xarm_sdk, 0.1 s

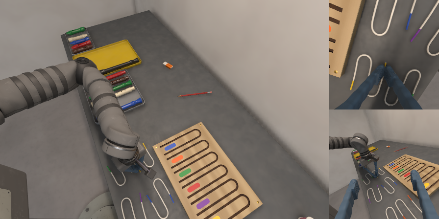R 347 -235 205, 38 88 -27, 89 -43 -14, 124. L 373 73 12, 0 0 -100, -98 -21 0, 0. Camera 399 -133 667, 24 50 -83, 88 -47 -2
right.set_servo_cartesian([347.2, -235.2, 205.1, -152.8, -72.6, 38.2])
right.set_gripper_position(850)
left.set_servo_cartesian([372.8, 73.4, 11.8, -179.9, -0.1, -77.6])
left.set_gripper_position(0)

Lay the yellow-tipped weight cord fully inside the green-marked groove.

right.set_servo_cartesian([347.4, -235.2, 205.1, -152.8, -72.6, 38.2])
left.set_servo_cartesian([373.8, 71.4, 16.8, -179.9, -0.1, -74.6])
left.set_gripper_position(6)
